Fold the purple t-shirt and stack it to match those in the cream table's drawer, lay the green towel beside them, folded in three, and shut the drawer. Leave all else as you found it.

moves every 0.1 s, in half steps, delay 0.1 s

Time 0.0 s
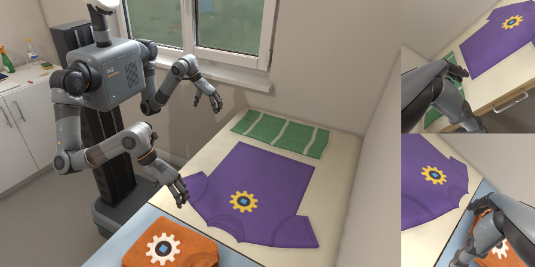C534 R473662406500600500587499451096t517487622i529606624m506607625r482607621e375657439 L504651529500600500413500549096t517513622i529394623m506393625r482393621e430668563

hold
B496500499
B486500498
B473500496
B461500495
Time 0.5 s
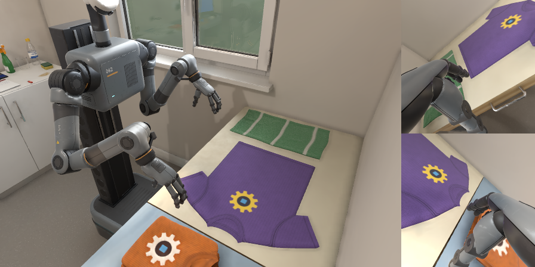C534 R470663408500600500587500451096t517487622i529606623m506607625r482607621e373657441 L502651530500600500413500549096t517513622i529394623m506393625r482393621e428668564

B451500493
B443500492
B439501491
B438501490
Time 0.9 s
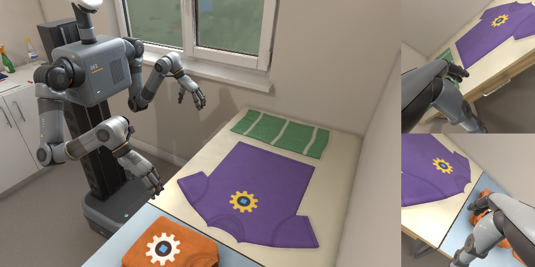C534 R447662418500600500586500449096t517487622i529606623m506607625r482607621e353657451 L481651539500600500414500551096t517513622i529394623m506393625r482393621e410668574

B440501492
B445500494
B452500495
B463500495
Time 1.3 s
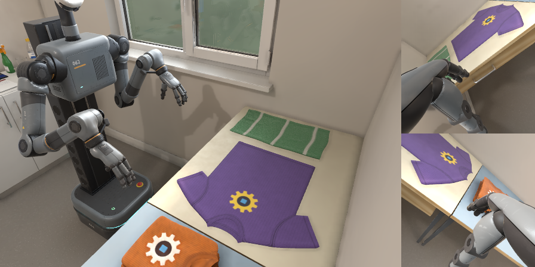C534 R422662429501600499585499447096t517487622i529606623m506607625r482607621e328657465 L459650550501600500415501553096t517513622i529394623m506393625r482393621e389668586

B475500496
B488500498
hold
hold
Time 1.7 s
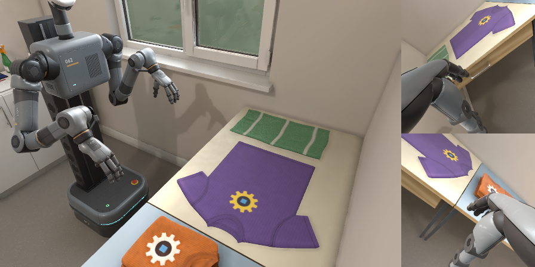C534 R412662433501600499584499446096t517487622i529606623m506607625r482607621e317657471 L451650553501600500416501554096t517513622i529394623m506393625r482393621e379668592

hold
hold
hold
hold
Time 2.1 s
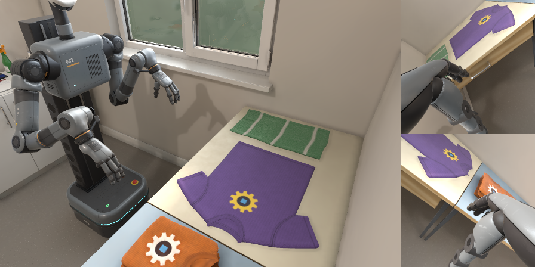C534 R413662433500600500584499446096t517487622i529606623m506607625r482607621e318657471 L452650553500600500416500554096t517513622i529394623m506393625r482393621e379668592

hold
L513514501496502495500t500496501i500504501m500504500r500505500
L524526503492502490500t500491502i499509501m500510500r501510500e483506546
L535540505488504485500t500490501i499511501m500512500r501512500e482508581
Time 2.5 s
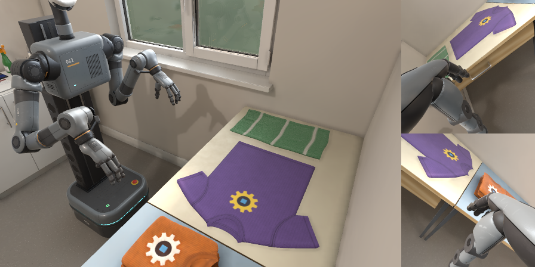C534 R413662433500600500584500446096t517487622i529606623m506607625r482607621e318657471 L454653553503600498416503554096t517511623i529397624m506395625r482396621e378668593

L546552506484506480500t500488501i499512500m500512500r501512500e480502599
L551558506483506478500t500488500i499512500m500512500r501512500e480496603
L549556505483504478500t500489500i499512500m500512500r501512500e484488599
L549556505482504479500t500490500i500505500m500510500r500505500e490482591
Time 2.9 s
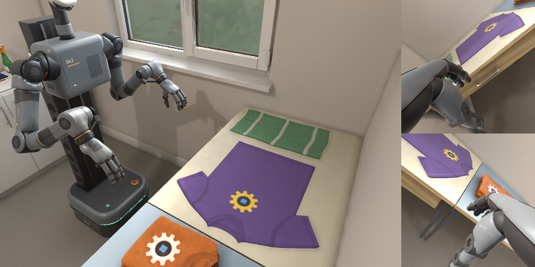C534 R413662433500600500584499446096t517487622i529606623m506607625r482607621e318657471 L464663554517598488420521556068t517496624i527412625m506411625r484412621e375668612

L549558505482506479500t500496500i500505500m500505500r500505500e488482571
L551558506482506477500t500496500m500503500r500503500
L552558504482506477500t500498500i500502500m500501500
L550556503483506478500t500489499i500506499m500504499
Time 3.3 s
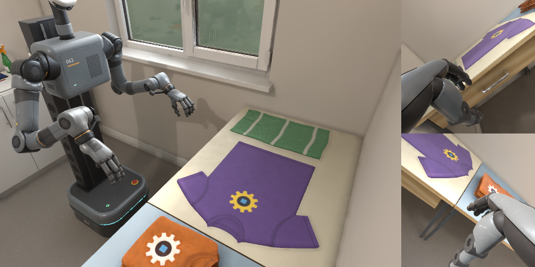C534 R413662433500600500584499446096t517487622i529606623m506607625r482607621e318657471 L475675554531592475427540556054t517489624i527418625m506418625r484418621e373665627

L548558502482504479500t500499500i500501500m500501500
L544558497482504479500
L536556488483504478500
L525556471483498478500i500499500m500499500
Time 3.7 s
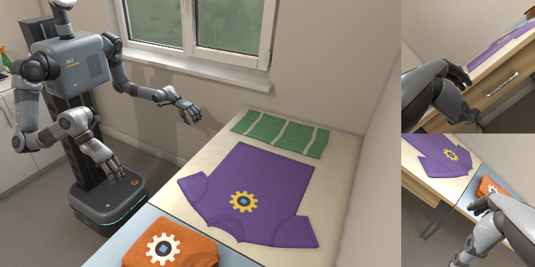C534 R413662433500600500584499446096t517487622i529606623m506607625r482607621e318657471 L486687553543582463437557553050t517486624i527420625m506420625r484419621e374664630

L515556458483492478500
L505554444485490479500
L499554435485492479500
L497554434484492480500
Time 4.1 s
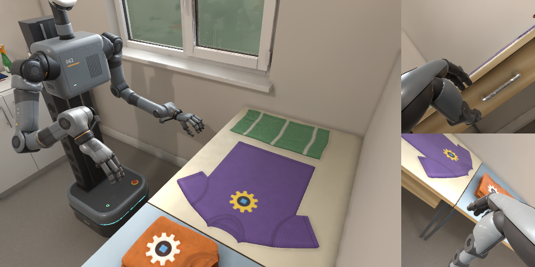C534 R413662433500600500584499446096t517487622i529606623m506607625r482607621e318657471 L489699543558569456446572543052t517487624i527419625m506419624r484419621e374667619

L496554436486490481500
L497548441487490483500e520504442
L497540448489492484500e533502459
L499530464491494487500e534500477
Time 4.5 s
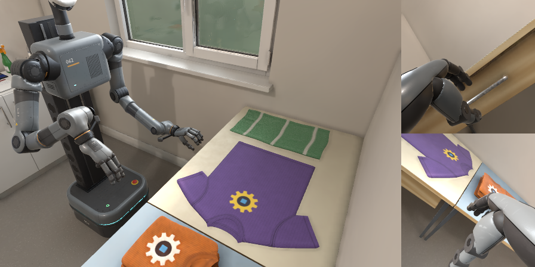C534 R413662433500600500584499446096t517487622i529606623m506607625r482607621e318657471 L489710530570555454454583531052t517487624i527419625m506419624r484419621e376669605

L499522476493496493500
L499512487
hold
hold
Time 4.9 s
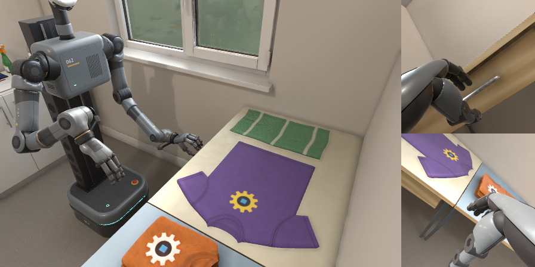C534 R413662433500600500584499446096t517487622i529606623m506607625r482607621e318657471 L489714525573550454458587526052t517487624i527419625m506419624r484419621e382669600

hold
Lt500497500i500503500m500503500r500503500
L504498498501500498500t500495500i500505500m500505500r500505500
L506498494499500497500m500505500
L508498491t500496500i500505500m500505500r500505500
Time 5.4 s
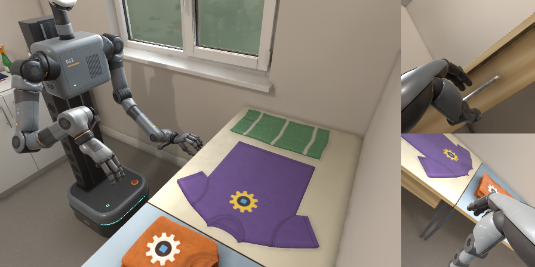C534 R413662433500600500584499446096t517487622i529606623m506607625r482607621e318657471 L489713525573550454458587527047t517485624i526422625m506421624r485421621e382669600

L508498491498500499500i500502500m500501500
L507498493t500488498i499507499m500503499
L507498493499500497500t499500500i500501500m500501500
L507498493t500492498i500505499m500504499
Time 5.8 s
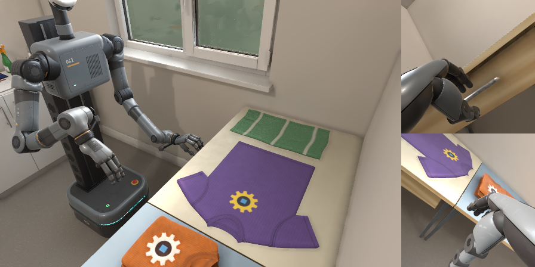C534 R413662433500600500584499446096t517487622i529606623m506607625r482607621e318657471 L491713523574548453459587526038t517480624i526427625m506425624r485426621e385668599

L509498494t500504501i500497501m500500501
L510498492498500499500
L508498491
L507500493499500497500t500502500i500499500
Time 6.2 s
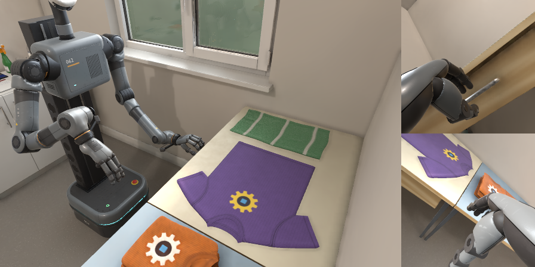C534 R413662433500600500584499446096t517487622i529606623m506607625r482607621e318657471 L493712522575547453460588525035t517478624i526427625m506427625r485426621e387668597

L507500493
L509500494498500499500
L509500494498500499500
L509500494499500497500
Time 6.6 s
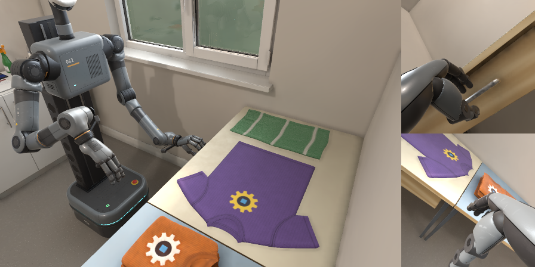C534 R413662433500600500584499446096t517487622i529606623m506607625r482607621e318657471 L495712520575546453462589524037t517480624i526426625m506427625r485426621e390668595

L509498494
L507500493
L508498491498500499500
L508498491
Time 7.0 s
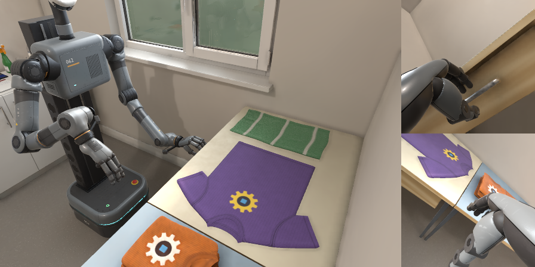C534 R413662433500600500584499446096t517487622i529606623m506607625r482607621e318657471 L497712518576544452463590524038t517480624i526426625m506426625r485426621e393667594

L509500494
L509500494
L509500494
L509500494
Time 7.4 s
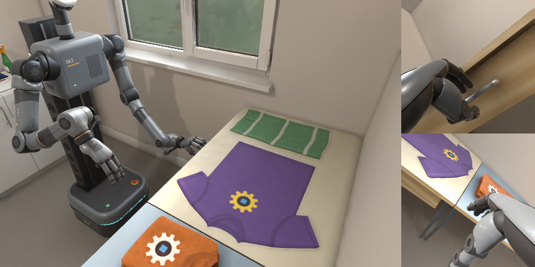C534 R413662433500600500584499446096t517487622i529606623m506607625r482607621e318657471 L499712517576544452463590523038t517480624i526426625m506426625r485426621e395666592

L509500494
L509500494
L509502494
L509502494
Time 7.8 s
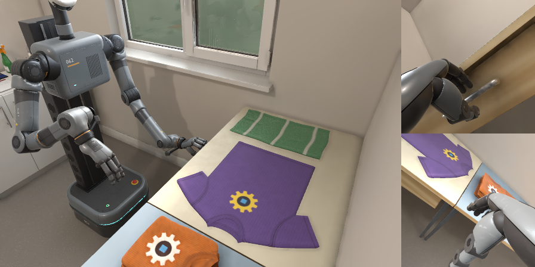C534 R413662433500600500584499446096t517487622i529606623m506607625r482607621e318657471 L500712515576544452463590523038t517480624i526426625m506426625r485426621e398665590

L509502494
L509502494
L509502494
hold
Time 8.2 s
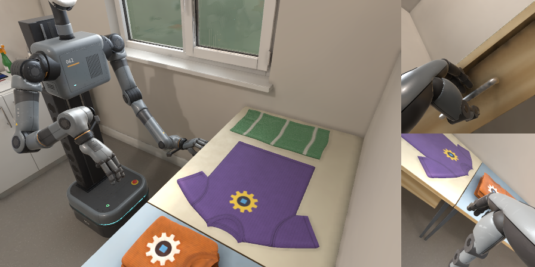C534 R413662433500600500584499446096t517487622i529606623m506607625r482607621e318657471 L503713514576544452463590523038t517480624i526426625m506426625r485426621e401664588

L503498499
hold
hold
Lt500497500i500504500m500503500r500503500
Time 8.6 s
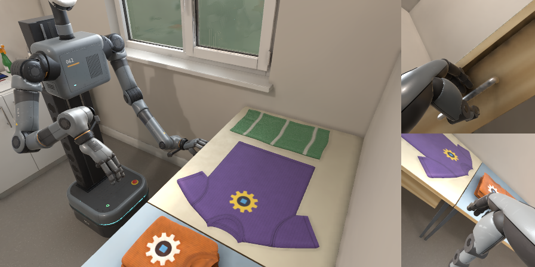C534 R413662433500600500584499446096t517487622i529606623m506607625r482607621e318657471 L503713513576544452463590523037t517480624i526426625m506426625r485426621e402664587

Lt500495500i499506500m500506500r500505500
Lt500495500r500505500
Lt500496500i499506500m500506500r500505500
Lt500496500i499506500m500506500r500505500
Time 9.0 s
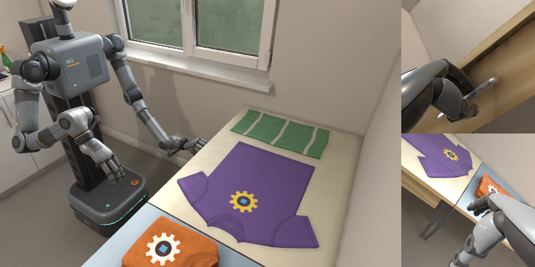C534 R413662433500600500584499446096t517487622i529606623m506607625r482607621e318657471 L503713513576544452463590523027t517476624i525432625m506432625r485431621e402664587

Lt500496500i499506500m500506500r500505500
Lt500496500i499506500m500506500r500505500
Lt500496500i499506500m500506500r500505500
Lt500496500i499506500m500506500r500505500
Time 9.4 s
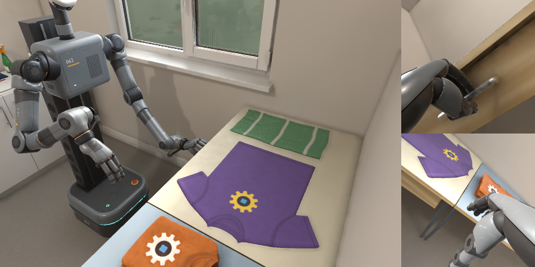C534 R413662433500600500584499446096t517487622i529606623m506607625r482607621e318657471 L503713513576544452463590523016t517472624i525439625m506439625r486437621e402664587

Lt500495500i499507500m500506500r500505500
Lt500495500i499507500m500506500r500505500
Lt500495500m500505499r500505500
Lt501491497i500506497m500502498r501509500
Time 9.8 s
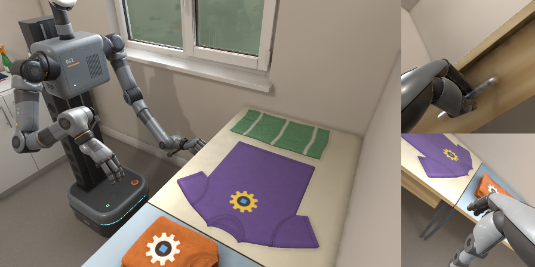C534 R413662433500600500584499446096t517487622i529606623m506607625r482607621e318657471 L503713513576544452463590524005t517467624i524446626m506446625r487443621e402664587

Lt502479492i499512494m500504497r501508500
Lt504467483i499517490m500507495
Lt505466482i499517490m500508496
Lt505467483i499518490m500507497r500503499
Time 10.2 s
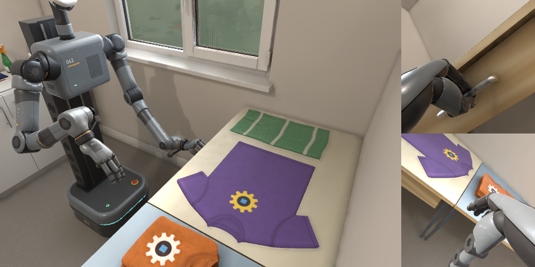C534 R414662433500600500584500446096t517487622i529606623m506607625r482607621e318657471 L504714513576544452463590524000t517461622i524451623m506452621r487450622e402664587

Lt505469484r501507496
hold
Lt505468483i498519491
Lm500505497r500504498
L496492502t505467482
L488492507
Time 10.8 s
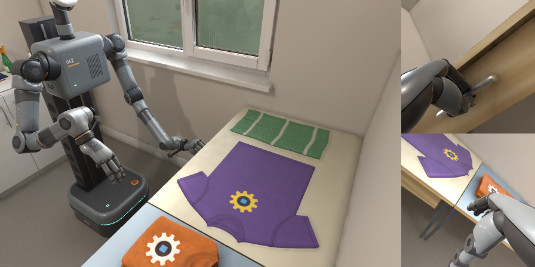C534 R414662433500600500584500446096t517487622i529606623m506607625r482607621e318657471 L504714513576544452463590523000t516462622i524452624m506454621r487452620e402663587

L480492513
L468492520
L461492525
L458492525
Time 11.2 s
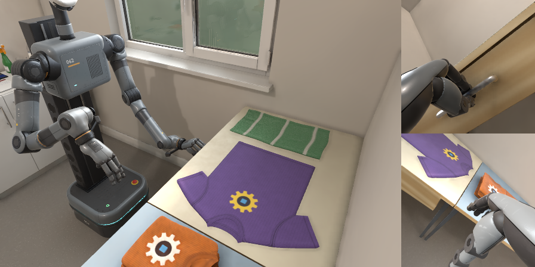C534 R414662433500600500584500446096t517487622i529606623m506607625r482607621e318657471 L499714516576544452463590523000t516462622i524452624m506454621r487452620e398665590

L460492526
L461492525
L461492525
L460492526
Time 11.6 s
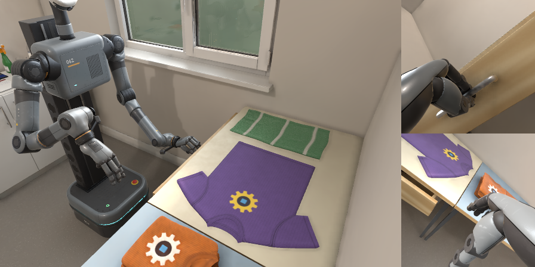C534 R414662433500600500584500446096t517487622i529606623m506607625r482607621e318657471 L491714521576544452463590523000t516462622i524452624m506454621r487452620e389668596

L460492526
L460492526
L460492526
L460492526
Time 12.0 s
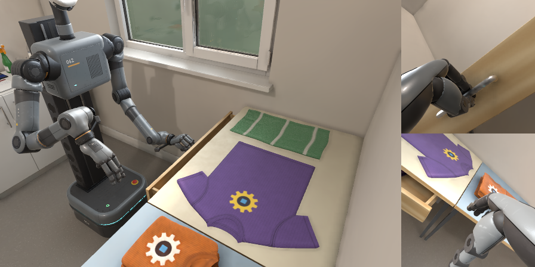C534 R414662433500600500584500446096t517487622i529606623m506607625r482607621e318657471 L483714526576544452463590524000t516462622i524452624m506454621r487452620e380669601

L460492526
L460492526
L460492526
L460492526
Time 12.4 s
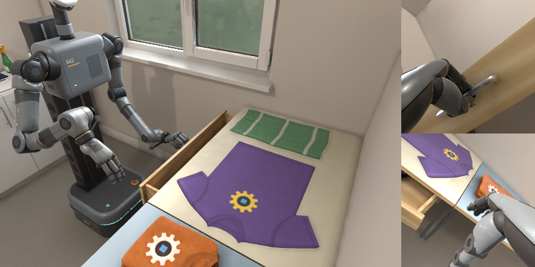C534 R414662433500600500584500446096t517487622i529606623m506607625r482607621e318657471 L475714531576544452463590524000t516462622i524452624m506454621r487452620e372668606

L460492526499500497500
L460492526
L460494526
L460494526
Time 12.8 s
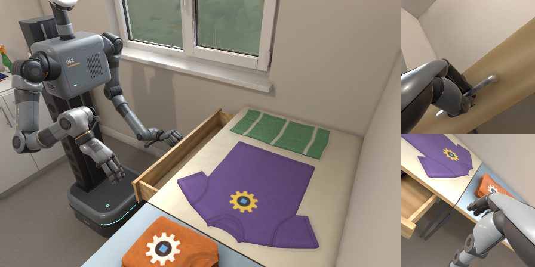C534 R414662433500600500584500446096t517487622i529606623m506607625r482607621e318657471 L467714536576543452464590523000t516462622i524452624m506454621r487452620e366667611

L461494525
L464494522
L468494520
L473494516
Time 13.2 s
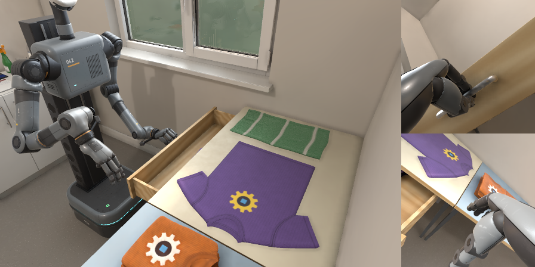C534 R414662433500600500584500446096t517487622i529606623m506607625r482607621e318657471 L460714541576543452464590523000t516462622i524452624m506454621r487452620e360665615

L481494512
L488494507
hold
hold
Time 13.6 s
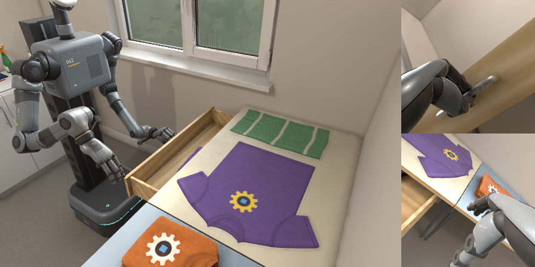C534 R414662433500600500584500446096t517487622i529606623m506607625r482607621e318657471 L457714543576543451464590523000t516462622i524452624m506454621r487452620e357664617

L496494502
L492494505
L488494507
L485494509
L485494509
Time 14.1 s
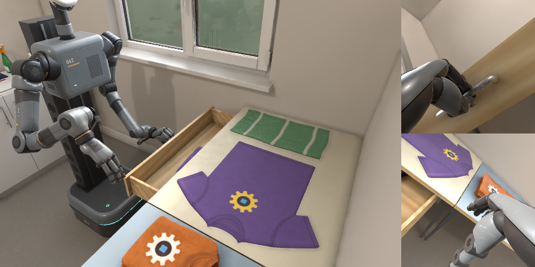C534 R414662433500600500584500446096t517487622i529606623m506607625r482607621e318657471 L456714543576543451464590523000t516462622i524452624m506454621r487452620e356664617

L485494509
L486494508
L487494509
L486494508
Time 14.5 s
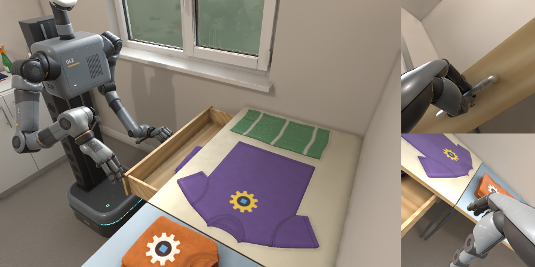C534 R414662433500600500584500446096t517487622i529606623m506607625r482607621e318657471 L454714545576543451464590523000t516462622i524452624m506454621r487452620e355663618

L486494508
L485494509
L486494508
L486494508
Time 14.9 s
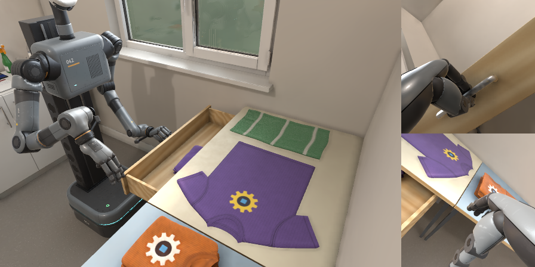C534 R414662433500600500584500446096t517487622i529606623m506607625r482607621e318657471 L452714546576543451464590523000t516462622i524452624m506454621r487452620e353662619

L486494508
L485494509
L485494509
L486494508
